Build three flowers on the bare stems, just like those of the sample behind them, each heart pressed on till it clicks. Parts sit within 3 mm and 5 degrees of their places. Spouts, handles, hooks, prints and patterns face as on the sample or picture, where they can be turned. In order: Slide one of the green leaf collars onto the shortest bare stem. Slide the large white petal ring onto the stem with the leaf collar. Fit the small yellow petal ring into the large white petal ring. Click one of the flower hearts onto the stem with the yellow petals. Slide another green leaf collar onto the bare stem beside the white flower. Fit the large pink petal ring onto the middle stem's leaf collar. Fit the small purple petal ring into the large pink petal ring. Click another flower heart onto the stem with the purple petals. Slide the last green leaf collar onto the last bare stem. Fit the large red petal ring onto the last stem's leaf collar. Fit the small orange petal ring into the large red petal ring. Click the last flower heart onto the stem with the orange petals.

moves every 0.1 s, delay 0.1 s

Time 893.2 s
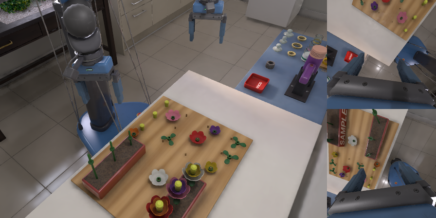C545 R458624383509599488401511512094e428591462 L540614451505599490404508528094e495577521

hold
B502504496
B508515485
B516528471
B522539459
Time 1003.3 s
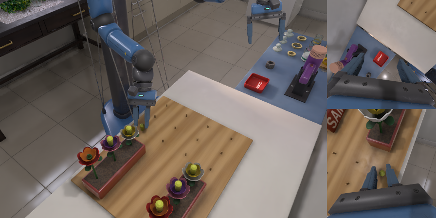C545 R482669397495585448401500511028e440616493 L596617456517595475405522519094e543597527

hold
R500500500500500500472
hold
hold
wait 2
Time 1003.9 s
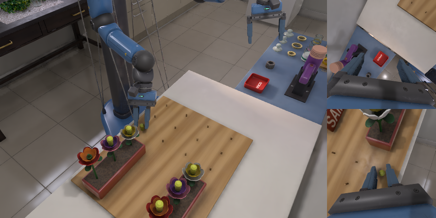C545 R482669397495585448401500511016e440616494 L596617456517595475405522519094e543597527

hold
hold
hold
R500492500
R500484500
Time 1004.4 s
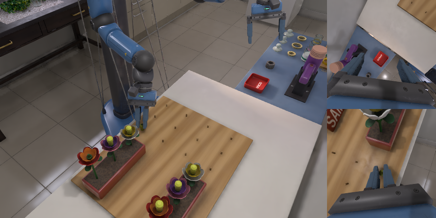C545 R482668397495585448401500510015e440616494 L596617456517595475405522519094e543597527

R499478500500502500500
R498472498500503500500
R496464494500505500500
R493458489500507500500
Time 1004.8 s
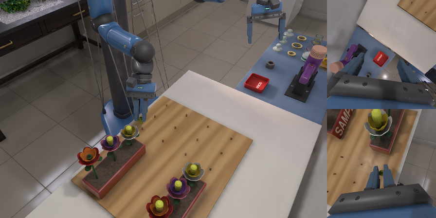C545 R481655396493585448401501515015e441617492 L596617456517595475405523519094e543597527

R490457482500508501500
R487460475500509501500
R484465470500509500500
R482469466500510500500
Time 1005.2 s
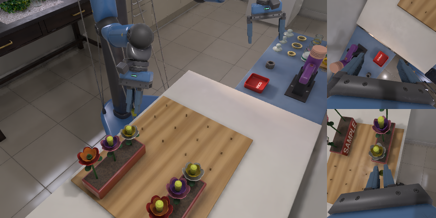C545 R475638385486585449404501528015e448617480 L596617456517595475405522519094e543597527

R480474463500510500500
R479478462500510501500
R479482460500510501500
R478485459499510500500
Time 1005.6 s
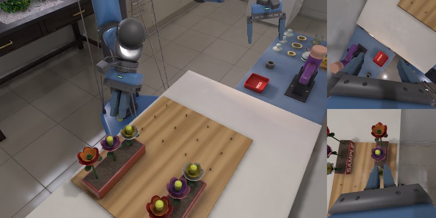C545 R466628368478585453409500542015e454614463 L596617456517595475405523519094e543597527

R477487459499509500500
R477490459500508500500
R478493459500508500500
R480497462499507500500
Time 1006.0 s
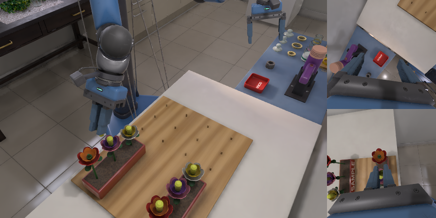C545 R456623350472585456416500554015e455607446 L596617456517595475405523519094e543597527

R486503472499504500500
R491507483499502500500
R496505493
hold
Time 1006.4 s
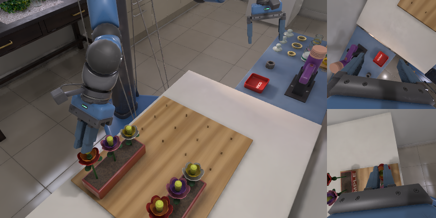C545 R451625341470585457418500558015e454604439 L596617456517595475405522519094e543597527

R501500501500500500500
hold
R500500500
hold
hold
